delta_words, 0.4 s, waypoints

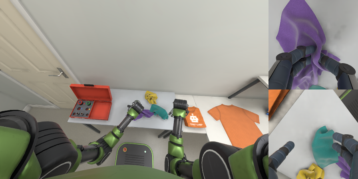R 353 761 317, 0 100 0, -70 0 -72, 78, tips 0 -48 146, 12 47 147, -12 47 147. L 23 840 353, -1 100 0, 1 0 100, 0, tips 0 8 143, 12 -4 145, -12 -2 144. Base. Camera 881, 0 81 59, 100 0 0

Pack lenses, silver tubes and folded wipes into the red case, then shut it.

R left 79 down 25 away 10 ccw 1 open 1t500499500i500501500m500501500 L right 0 tipaway 0t500475485i500520489m500517491 B499501500
